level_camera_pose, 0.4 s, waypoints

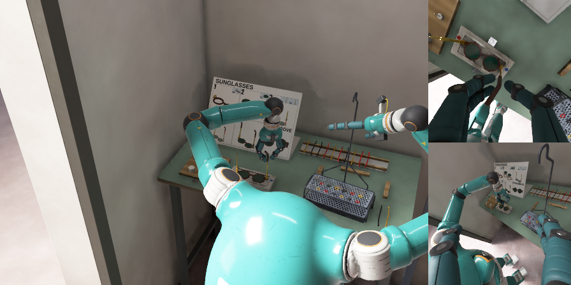R 389 829 1199, -48 58 65, 87 37 32, 126, tips 0 -75 146, 12 74 147, -12 74 147. L 179 1169 1517, -5 100 1, 99 5 12, 15, tips 0 17 146, 12 -15 147, -12 -15 146. Base. Camera 1312, -2 58 81, 100 3 0
R597707550452558565587537532126t500500500i500500500m500500500 L545792629495600501599505512015t500500500i500500500m500500500 B500500500

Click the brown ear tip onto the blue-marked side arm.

L545792629496600501600504507008t500495500i500505500m500505500
